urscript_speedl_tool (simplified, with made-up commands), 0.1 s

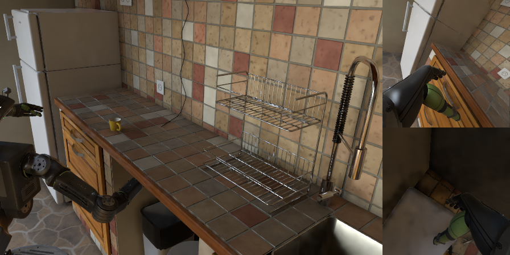R -50 862 1512, 64 60 48, 50 -80 34, 92, tips 15 -6 125, 21 100 126, 4 100 125, -12 100 122, -27 98 106. L -792 598 1647, 86 39 31, 35 -4 -93, 96, tips 15 12 123, 21 -106 124, 4 -106 125, -13 -107 122, -28 -104 102. Camera 1578, 1 38 93, 100 -2 0

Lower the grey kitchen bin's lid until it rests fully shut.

right: speedl(in_tool([0.005, -0.061, 0.038, -0.03, -0.20, -0.12]), a=5)
right: rq_move(44)
right: set_thumb([0.001, 0.027, 0.001])
right: set_index([0.000, -0.028, 0.001])
right: set_middle([0.000, -0.030, 0.000])
right: set_ring([0.000, -0.029, 0.000])
right: set_little([0.004, -0.019, 0.007])
left: speedl(in_tool([0.000, -0.002, 0.004, 0.00, 0.00, 0.00]), a=5)
left: rq_move(0)
left: set_thumb([0.000, 0.000, 0.000])
left: set_index([0.000, 0.000, 0.000])
left: set_middle([0.000, 0.000, 0.000])
left: set_ring([0.000, 0.000, 0.000])
left: set_little([0.000, 0.000, 0.000])
